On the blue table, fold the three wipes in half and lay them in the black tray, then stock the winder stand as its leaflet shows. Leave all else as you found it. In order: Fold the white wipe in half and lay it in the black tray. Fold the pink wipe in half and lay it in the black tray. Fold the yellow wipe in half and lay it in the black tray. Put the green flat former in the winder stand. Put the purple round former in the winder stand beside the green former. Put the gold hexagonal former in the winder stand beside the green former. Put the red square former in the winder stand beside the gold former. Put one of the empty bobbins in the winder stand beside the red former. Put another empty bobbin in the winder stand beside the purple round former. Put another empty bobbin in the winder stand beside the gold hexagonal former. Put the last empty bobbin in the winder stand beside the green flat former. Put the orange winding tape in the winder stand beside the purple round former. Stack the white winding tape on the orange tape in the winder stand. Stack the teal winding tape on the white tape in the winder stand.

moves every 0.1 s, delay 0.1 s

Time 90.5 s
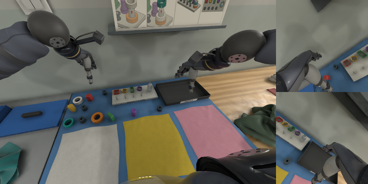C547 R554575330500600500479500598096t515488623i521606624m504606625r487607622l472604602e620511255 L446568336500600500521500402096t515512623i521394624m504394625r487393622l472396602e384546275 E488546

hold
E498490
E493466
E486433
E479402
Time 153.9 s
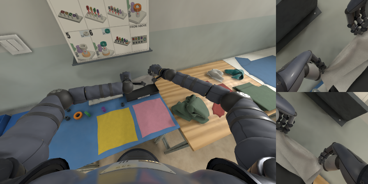C552 R525631392479588543456452576000t516546622i520558626m504554625r488549621l472551609e599586295 L480634379489588547512548413000t512456621i522449626m503444626r487453622l472451609e415589301 E500552

R494505522505500501500 L494506521505500502500
R495504520505500502500 L494505519505500502500
R497504515504501502500 L496503514504500501500
R498502509503501501500 L498502509
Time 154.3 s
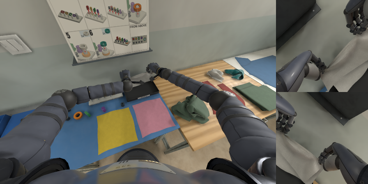C552 R522633402477584549456446572000t516546622i520558626m504554625r488549621l472551609e590589298 L477637388486584553510555417000t512456621i522449626m503444626r487453622l472451609e418591302 E500552

R499501504 L498501504501500500500
hold
hold
hold
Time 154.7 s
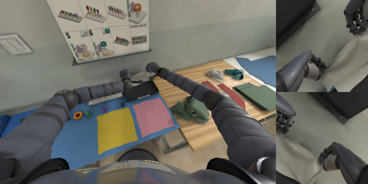C552 R522634405477582552457444571000t516546622i520558626m504554625r488549621l472551609e587591299 L477637391487582555510556418000t512456621i522449626m503444626r487453622l472451609e419591302 E500552

hold
hold
hold
R501497497498500499500 L501496496498500500500
R503495493496500498500 L503492491496500499500e495492502
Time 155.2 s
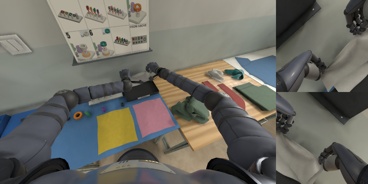C552 R522634405477583551457444571000t516546622i520558626m504554625r488549621l472551609e587591299 L477637391487583554510556418000t512456621i522449626m503444626r487453622l472451609e419591302 E500552

R505492489494500498500 L504489487494500498500
R506492485491499497500 L505488483492500497500
R506492483490499497500 L507488482491500497500
R506494483491500497500 L506490482490500497500
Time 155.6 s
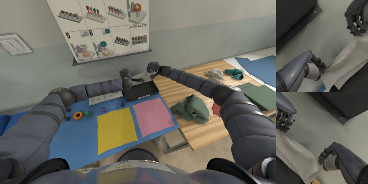C552 R524631399480588542455454576000t516546622i520558626m504554625r488549621l472551609e593583300 L479633384490588546512547413000t512456621i522449626m503444626r487453622l472451609e416588302 E500552

R507496482491500496500 L506493481490500497500
R507497481491500497500 L507494480491500497500
R507498479491500497500e511478499 L508496479491500497500e498495501
R508499478491500497500e510479498 L508497479491499497500e499495502
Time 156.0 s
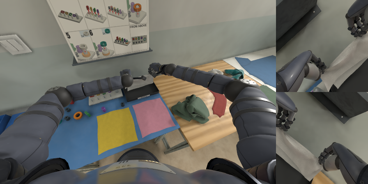C552 R527630391484594530453466582000t516546622i520558626m504554626r488549621l472551609e598574300 L482630375494594533514533407000t512456621i522449626m503444626r487453622l472451609e414587302 E500552

R508499479491500497500e510483497 L507498479492499497500
R507500479490500496500e508487497 L507499479491500497500
R507499479491500496500 L507499479491500497500
R507500479491499497500 L507498479491500497500
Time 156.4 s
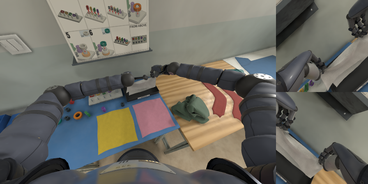C552 R530629381489598516452480586000t516546622i520558626m504554626r488549621l472551609e603566299 L486629365499598520516520403000t512456621i522449626m503444626r487453622l472451609e414585302 E500552

R507500481492500497500l500499500 L507499480492500498500
R506500483493500498500 L506499483493500498500
R505500487494500498500 L505500487494500498500
R503500492496500498500 L502500492496500499500
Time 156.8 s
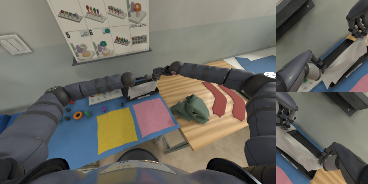C552 R533629372493600505451492587000t516546622i520558626m504554626r488549621l472551609e606563297 L489629356502600509516508402000t512456621i522449626m503444626r487453622l472451609e414586302 E500552

R501500496 L501500496
R500500499499500500500
hold
hold
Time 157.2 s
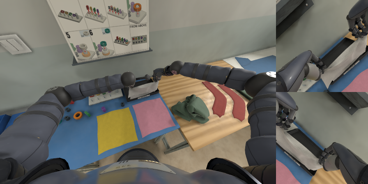C552 R534629370494600502451495587000t516546622i520558626m504554626r488549621l472550609e607562296 L489629355503600506516506401000t512456621i522449626m503444626r487453622l472451609e414586302 E500552

hold
hold
hold
hold
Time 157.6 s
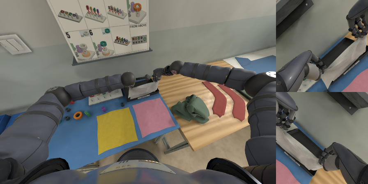C552 R534629370494600502451495587000t516546622i520558626m504554626r488549621l472550609e607562296 L489629355503600506516506401000t512456621i522449626m503444626r487453622l472451609e414586302 E500552

hold
R500502501 L499502502
R499505503 L499504504
R498508506 L498506507
R498509507 L498508508500500499500
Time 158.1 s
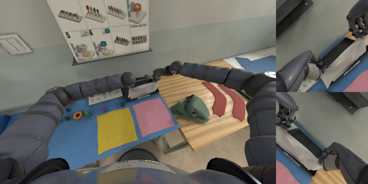C552 R534630371494600502451495587000t516546622i520558626m504554626r488549621l472550609e606563297 L489630356503600506516506401000t512456621i522449626m503444626r487453622l472451609e414587302 E500552

R498509507 L498509508
R498509507 L498510508e500499500
R498509506 L498510506499501500500e500499500
R498508505 L498510505
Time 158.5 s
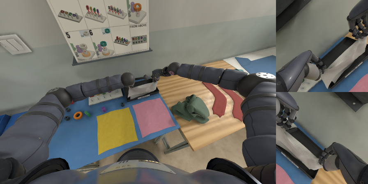C552 R533635374494600502451495587000t516546622i520558626m504554626r488549621l472550609e603565298 L488634359504600506516505401000t512456621i522449626m503444626r487453622l472451609e415587302 E500552

R498508505499500500500 L498511505
R498508506 L498511505
R498508506 L499511504499500499500
R498508506 L498512504
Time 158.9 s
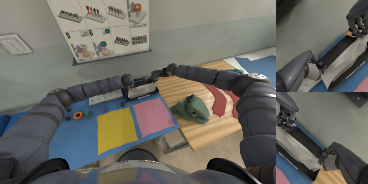C552 R532639377494600501451496587000t516546622i520558626m504554626r488549621l472550609e600567300 L487639362504600505515504401000t512456621i522449626m503444626r487453622l472451609e415589301 E500552

R498508506499500499500 L498511505
R497508507e489502506 L498511505499500500500
R497509508499500499500e488501507 L499511505
R497509508 L498511504499500499500
